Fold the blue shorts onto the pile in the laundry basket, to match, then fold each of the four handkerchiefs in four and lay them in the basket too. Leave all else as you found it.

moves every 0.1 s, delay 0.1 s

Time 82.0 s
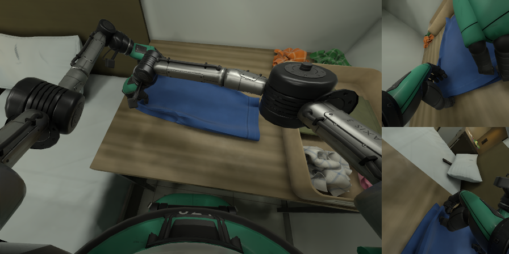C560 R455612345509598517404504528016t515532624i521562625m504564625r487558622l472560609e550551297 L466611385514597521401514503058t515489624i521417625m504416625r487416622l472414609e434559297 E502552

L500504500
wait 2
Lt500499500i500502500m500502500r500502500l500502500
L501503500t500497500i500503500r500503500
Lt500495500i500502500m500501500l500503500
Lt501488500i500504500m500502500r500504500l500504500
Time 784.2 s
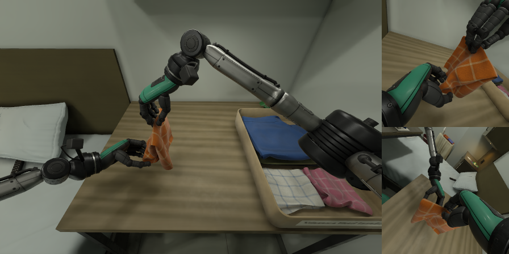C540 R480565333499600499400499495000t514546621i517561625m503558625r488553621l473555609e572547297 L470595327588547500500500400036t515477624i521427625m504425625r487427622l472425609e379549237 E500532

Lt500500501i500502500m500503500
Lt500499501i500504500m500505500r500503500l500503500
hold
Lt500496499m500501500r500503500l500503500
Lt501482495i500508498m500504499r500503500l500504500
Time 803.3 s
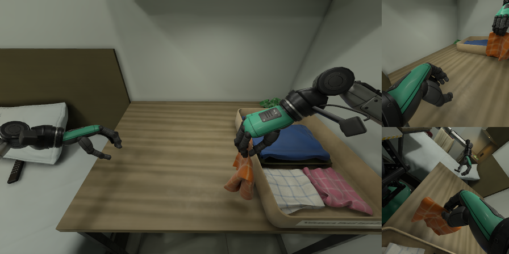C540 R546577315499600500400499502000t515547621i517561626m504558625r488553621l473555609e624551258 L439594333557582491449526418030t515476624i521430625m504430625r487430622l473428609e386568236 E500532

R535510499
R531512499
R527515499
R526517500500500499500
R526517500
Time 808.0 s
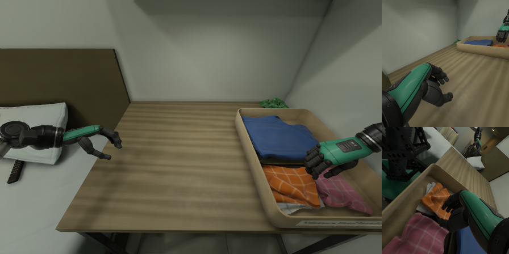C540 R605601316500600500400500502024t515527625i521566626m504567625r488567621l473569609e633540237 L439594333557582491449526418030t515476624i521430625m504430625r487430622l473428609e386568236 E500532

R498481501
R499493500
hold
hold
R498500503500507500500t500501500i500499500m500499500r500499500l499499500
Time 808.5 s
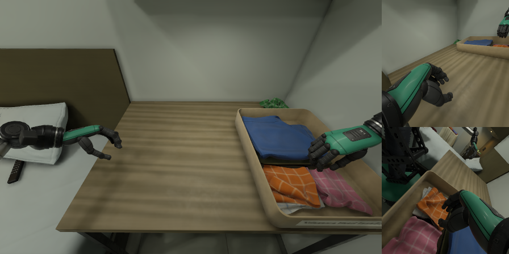C540 R604592316500600500400500502027t515526625i521567626m504568625r488568621l473570609e633539237 L439594333557582491449526418030t515476624i521430625m504430625r487430622l473428609e386568236 E500532

R495500505499513500500t500502500i500498500m500498500r500498500l499498500
R493500505499516499500t501506499i500497500m500499500
R493500505500517499500t500502500m500498500l500498500
R493499506500517499500t500504499i500498499r500498500
R493499506499517499500t500507498i500496499m500497499r500498500l500498500
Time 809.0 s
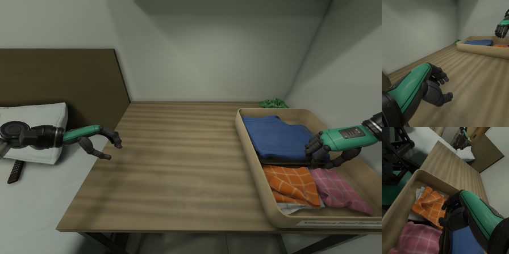C540 R602592318501600498403502524021t515530624i521565626m504566625r488566621l472568609e633536234 L439594333557582491449526418030t515476624i521430625m504430625r487430622l473428609e386568236 E500532

R494500506499517499500t500501500i500499500m500499500
R494500505500517499500t500504499i500497500m500499500r500498500l500498500
R493500505500516499500t500497501i500501500
R493500505500516498500t501505499i500497499m500498499r500498500l500498500
R493500506500517498500t500498501i500500501m500498500
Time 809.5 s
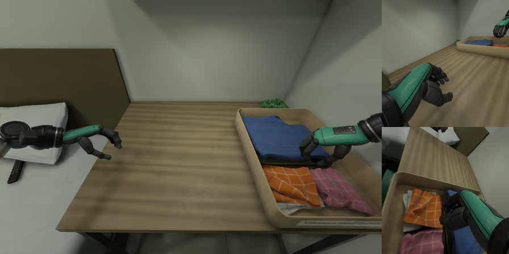C540 R598592321502600496415504552014t515534623i521562625m504564625r488563621l472565609e633532231 L439594333557582491449526418030t515476624i521430625m504430625r487430622l473428609e386568236 E500532

R494499506500517499500t500502500i500499500m500499500r500498500l500498500
R493499506500517499500t501509497i500495498m500497499
R493499506500517499500t500500501i500498500m500497500r500498500l500498500
R493499506500516499500t500502500i500498500m500499500
R494499506500516499500t499495502i500503502m500500501l500498500
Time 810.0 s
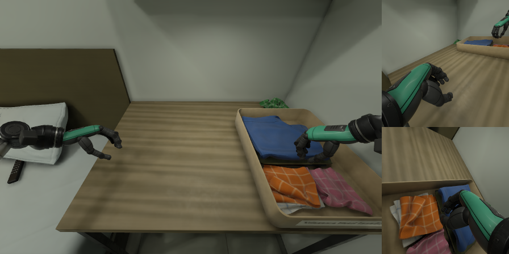C540 R595592324503600494435507576005t516539622i521558624m504561624r488561621l472563609e633531230 L439594333557582491449526418030t515476624i521430625m504430625r487430622l473428609e386568236 E500532

R493500506499517499500t500501500i500501500r500499500
R493501505499517499500t500507498i500497499m500498500r500498500l500498500
R493505503498517499500t500499500i500499500m501500500l500499500
R493508501497518499500t500504499i500497500m500499500r500498500l500499500
R493510500496518500500t500496501i500501501m500498500
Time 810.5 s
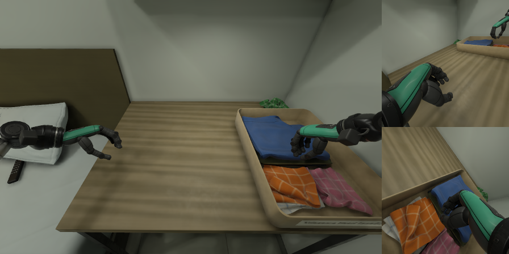C540 R591593327503600491461509592004t515540623i521558625m504560625r488559621l472560609e633533232 L439594333557582491449526418030t515476624i521430625m504430625r487430622l473428609e386568236 E500532

R494510500496518500500t500501500i500499500m500499500r500499500l500499500
R494511500496518500500t501508497i500495498m500497499l500499500
R493511500496517499500t500498501i500499500m500499500r500499500l500498500
R493511500496517499500t500503499i500497499m500498499e497513512
R493510500497518500500t499495502i500501501m500499500l500498500
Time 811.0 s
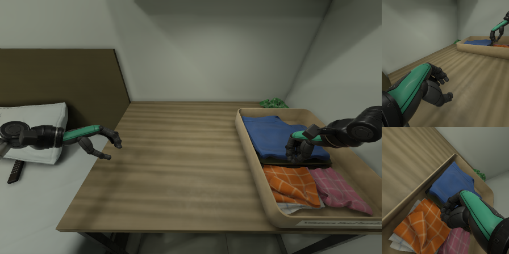C540 R588599327499599483493517598000t516542622i521555624m504557625r488557621l472559609e633540237 L439594333557582491449526418030t515476624i521430625m504430625r487430622l473428609e386568236 E500532

R494510500497518500500t499501502i500497501m500496501r500496500l500495500
R493511499496517500500t499500502m500497501l500495500
R494511499496517499500t500504500i500495500m500496500r500496500
R494511500496517499500t501506498i500496499m500498499r500497500
R496512500497511500500t502517494i499491497m500496498
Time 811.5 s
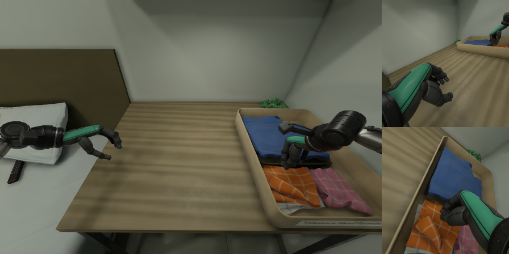C540 R584604326493597478524523594000t515540625i521553626m504554625r488553621l472553609e630547243 L439594333557582491449526418030t515476624i521430625m504430625r487430622l473428609e386568236 E500532

R498513499t504528487i498485493m500493497
R500514498t503521491i499488495m500495498
R499513499t502510496i500492497m500498499
R499508499t502500499i502497499m501501500
hold
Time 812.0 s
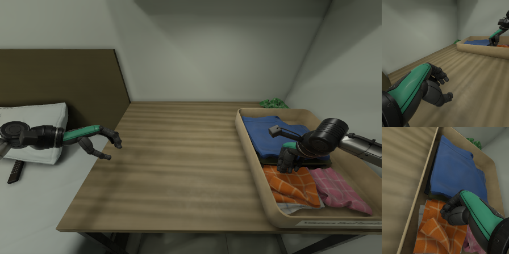C540 R582611326490597476533526591000t514546623i521553626m503551625r488551621l472553609e629552245 L439594333557582491449526418030t515476624i521430625m504430625r487430622l473428609e386568236 E500532

R500500500t501500499
Rm500499500
hold
R499505499
R498509497
R496507494
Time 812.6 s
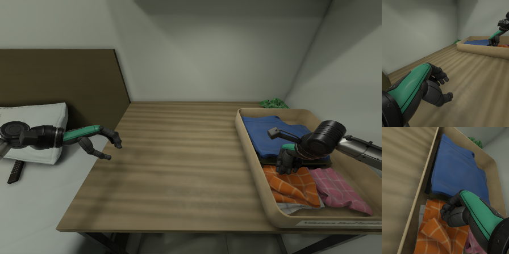C540 R582613326490597476533526591000t514543623i522552626m504551625r488551621l472553609e629552245 L439594333557582491449526418030t515476624i521430625m504430625r487430622l473428609e386568236 E500532

R494502491
R493500490
R493500489
R494500489t502515494i499491496m500497498r500496500l500496500
R494499489t504528487i498484493m500493497
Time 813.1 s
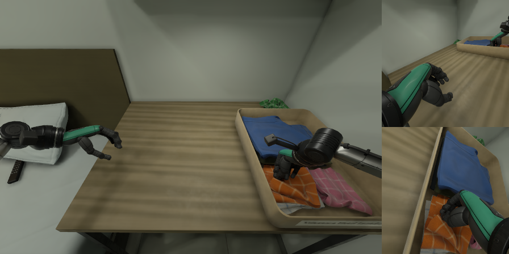C540 R579615321490597476533526591000t514543623i522552626m504551625r488551621l472553609e629552243 L439594333557582491449526418030t515476624i521430625m504430625r487430622l473428609e386568236 E500532

R494498489t505534481i498480490m501491495
R495497489m501492496
R495496490t506529483i498479490
R495495490
R495495490
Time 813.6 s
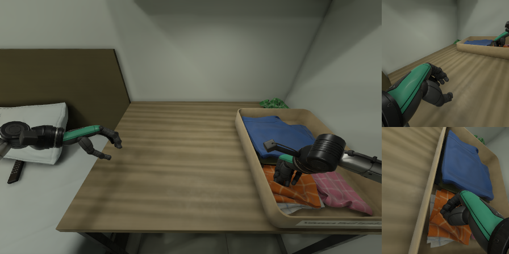C540 R576614316490597476533526591000t513549621i521552626m504552625r488547621l472549609e630549241 L439594333557582491449526418030t515476624i521430625m504430625r487430622l473428609e386568236 E500532

R495496489
R496497489
R497497488
R498497488
R498497488
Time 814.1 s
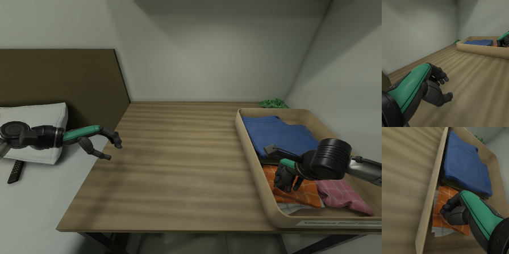C540 R574612310490597476533526591000t513550621i522552626m504552625r488547621l472549609e632546239 L439594333557582491449526418030t515476624i521430625m504430625r487430622l473428609e386568236 E500532

R498496489
R497496488
R498495486
R500493486
R504485495
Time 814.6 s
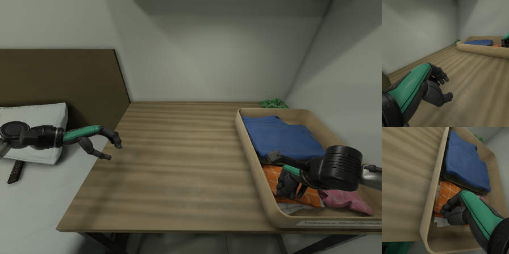C540 R573610303490597476533526591000t513550621i522552626m504552625r488547621l472549609e633541235 L439594333557582491449526418030t515476624i521430625m504430625r487430622l473428609e386568236 E500532

R507477505
R509474511
R510474512
R510473512
R509475511t505522488i498483492m501493496r500504500l500504500
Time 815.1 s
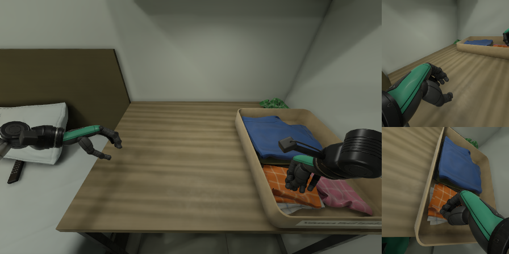C540 R577599305490597476533526591000t513550621i522552626m504552625r488547621l472549609e633535233 L439594333557582491449526418030t515476624i521430625m504430625r487430622l473428609e386568236 E500532

R506484507t503513493i499488495m500496498
Rt502505497i500493498m500498499
Rt501496500i501498499m499500500
Ri499499500m499501501
Rt500497500 B500500501
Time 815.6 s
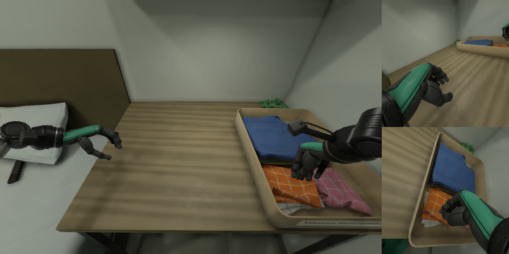C540 R579592308490597476533526591000t514547622i523552626m504552625r488551621l473553609e633534233 L439594333557582491449526418030t515476624i521430625m504430625r487430622l473428609e386568236 E500532

Ri500499500 B505497509
B513493524
Rm501500500 B522488541
Rt501501500i500499500 B529484555
Rm501499499 B534482564
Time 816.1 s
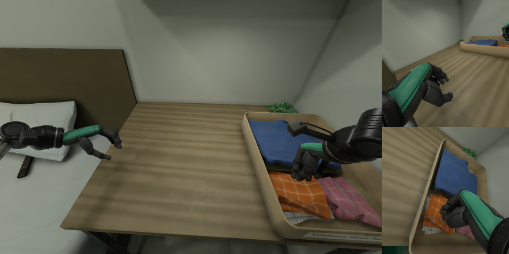C540 R579592309491597476533526591000t513544622i523552626m503553626r488551621l472553609e634534234 L439594333557582491449526418030t515476624i521430625m504430625r487430622l473428609e386568237 E500532

B536482567
Ri499498499 B534482565
B530484557
B523487544
B515492528
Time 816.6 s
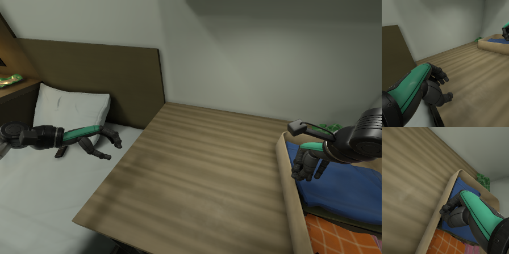C540 R579592308490596476533526591000t513544622i522551626m504553625r488551621l472553609e633534232 L439594332557582491449526418030t515476624i521430625m504430625r487430622l473428609e386568236 E500532

hold
hold
hold
Rt501502500
hold
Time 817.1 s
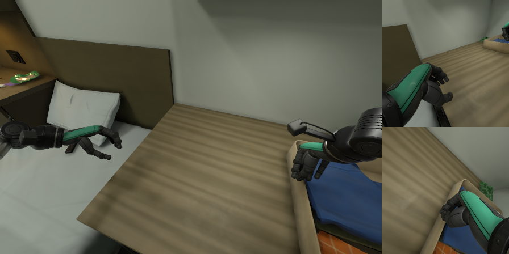C540 R579592308491597476533526591000t513544622i522552626m504553625r488551621l472553609e634534234 L439594333557582491449526418030t515476624i521430625m504430625r487430622l473428609e386568237 E500532

hold
Rm500498500
hold
hold
hold
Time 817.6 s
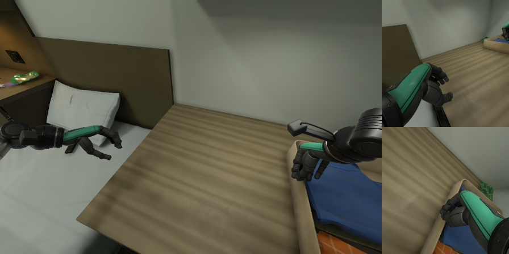C540 R579592308490597476533526591000t513545622i522552626m504553626r488551621l472553609e633534233 L439594333557582491449526418030t515476624i521430625m504430625r487430622l473428609e386568236 E500532

R514497509502501499500
R528493517504501498500t501500500i500499500m500500499l500501500
R534491520506501498500t501495501i500503500m500502499r500504500l500504500
R534491520506501498500t501493501i500504500m500503499l500504500
R534491520506501497500t501489501i501507500m500506500r500508500l500506500
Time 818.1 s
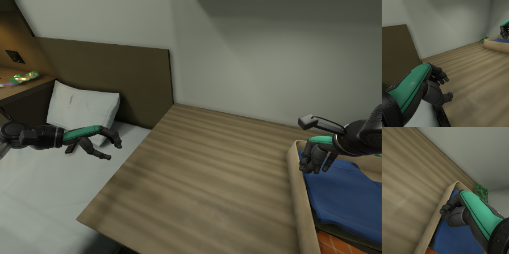C540 R588590314492598481535521591000t513544623i522553626m504553625r488552621l473554609e633531230 L439594333557582491449526418030t515476624i521430625m504430625r487430622l473428609e386568236 E500532

R534491521506501497500t501495500i500504500m500503500r500504500l500504500
R534492521506502497500t501494501i499505499m500506500r500506500l500506500
R534492520506502497500t501497501m500503500
R534492520506501497500t500495501i499505500m500505500r500505500l500505500
R534492520506501498500t500497500
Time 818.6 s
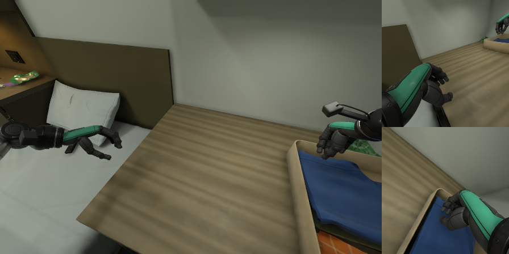C540 R606586326496600491538510592011t515533624i521560625m504560625r488560621l473562609e633528228 L439594333557582491449526418030t515476624i521430625m504430625r487430622l473428609e386568236 E500532

R533492520506502498500t500496500i500504500m500504500r500504500l500504500
R533492520506502497500t500498500i500502500r500502500l500502500
R533496518505501497500t500497500i500503500m500503500r500503500l500503500
R533500515505501497500t500497500i500503500m500503500l500503500
R533503514505502498500r500502500
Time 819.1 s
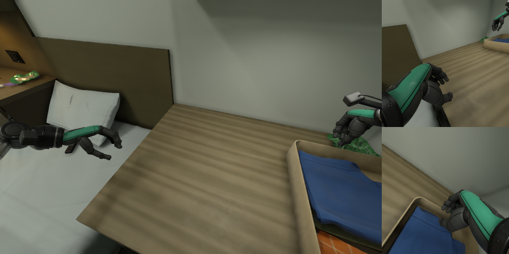C540 R624583337500600501540499592021t515529624i521565625m504565625r488565621l473567609e633530230 L439594333557582491449526418030t515476624i521430625m504430625r487430622l473428609e386568236 E500532

R533503514505502498500t500498500i500502500m500502500r500502500l500502500
R532503514505501497500
R533503514505501497500t500498500i500502500m500502500r500503500l500502500
R533503514505502497500
R533503514505502497500t500497500i500503500m501503500r500502500l500503500
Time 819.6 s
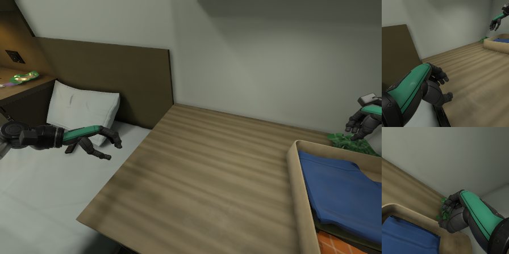C540 R642584345504600509542490590027t515526624i521568625m503568625r488568621l473570609e633534233 L439594333557582491449526418030t515476624i521430625m504430625r487430622l473428609e386568236 E500532

R532503514505501498500i500502500
R533503514505501498500t500497500i500502500m500502500r500502500l500502500
R533503514505502497500
R533503514505502497500t500498500i500502500m500502500r500502500l500502500
R533503514505502497500
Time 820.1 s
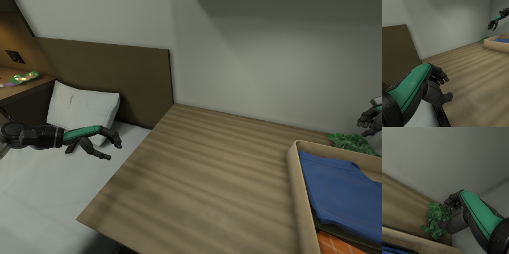C540 R660586353508598517544481588033t515523624i521571625m504571625r488571621l473573609e632541239 L439594333557582491449526418030t515476624i521430625m504430625r487430622l473428609e386568236 E500532

R531502513505501497500r500501500
R519502508503501498500
hold
hold
hold
